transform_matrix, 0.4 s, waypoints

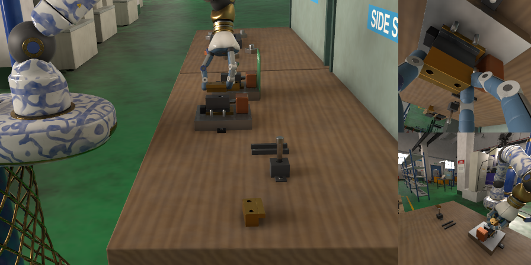R 512 234 109, 4 -43 -90, 100 7 1, 41, tips 0 -59 152, 7 10 148, -9 10 147. Base. Camera 609 -1087 449, -13 93 -35, 99 12 -5
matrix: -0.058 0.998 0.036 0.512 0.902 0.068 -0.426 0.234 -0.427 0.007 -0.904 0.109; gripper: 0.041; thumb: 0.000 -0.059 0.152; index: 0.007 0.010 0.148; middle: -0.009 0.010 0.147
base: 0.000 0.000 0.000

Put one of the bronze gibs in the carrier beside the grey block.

matrix: -0.099 0.994 0.055 0.513 0.898 0.113 -0.425 0.262 -0.429 0.007 -0.903 0.083; gripper: 0.026; thumb: 0.000 -0.038 0.152; index: 0.006 -0.001 0.146; middle: -0.005 -0.003 0.143
